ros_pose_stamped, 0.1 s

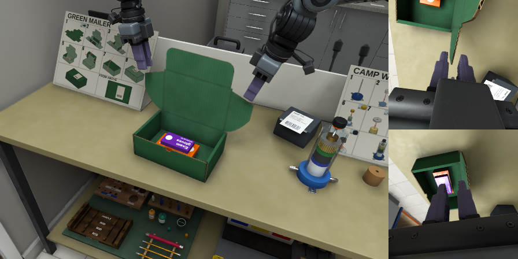R 314 -246 245, 5 24 -97, -98 21 0, 19. L 356 80 236, -6 -27 -96, -98 21 0, 19. Base. Camera 1032 44 599, -78 -13 -61, -23 97 8
right_pose: {position: {x: 0.3141, y: -0.2461, z: 0.2446}, orientation: {x: -0.625, y: 0.770, z: 0.078, w: 0.098}}
right_gripper: {position: 0.0187}
left_pose: {position: {x: 0.3561, y: 0.0803, z: 0.2364}, orientation: {x: 0.622, y: -0.770, z: 0.088, w: 0.110}}
left_gripper: {position: 0.0190}
base: {forward: 0.0000, left: 0.0000, turn_left: 0.000}

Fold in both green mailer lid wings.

right_pose: {position: {x: 0.2880, y: -0.2450, z: 0.2375}, orientation: {x: -0.625, y: 0.769, z: 0.085, w: 0.108}}
left_pose: {position: {x: 0.3563, y: 0.0803, z: 0.2366}, orientation: {x: 0.622, y: -0.771, z: 0.088, w: 0.109}}
